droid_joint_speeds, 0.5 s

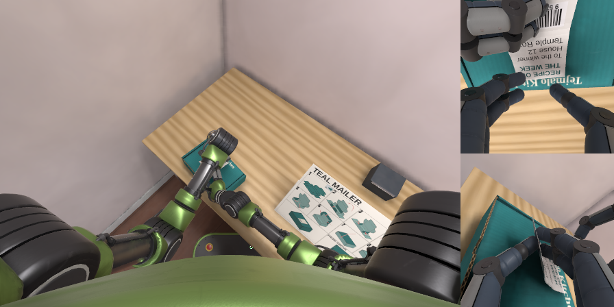R joints -47 -13 86 18 -21 34, 437 98 901, 91 38 -17, 37 -56 74, 0, tips 0 -6 145, 12 6 147, -12 7 146. L joints -30 3 94 -31 -75 -116, 493 40 911, 0 -8 -100, 86 51 -4, 29, tips 0 24 145, 12 -22 146, -12 -23 147. Torso joints 762. Base. Head 0 64. Camera 94 0 1747, 44 0 -90, 0 -100 0

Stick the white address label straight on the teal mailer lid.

[0.01, 0.00, 0.00, 0.02, 0.00, -0.03, 1.00, 0.000, 0.000, 0.000, 0.000, 0.000, 0.000, 0.000, 0.000, 0.000, 0.00, -0.01, -0.17, -0.03, 0.16, 0.10, 0.76, 0.000, 0.000, 0.000, 0.000, 0.000, 0.000, 0.000, 0.000, 0.000, 0.000, 0.000, 0.000, 0.000, 0.00, 0.00]
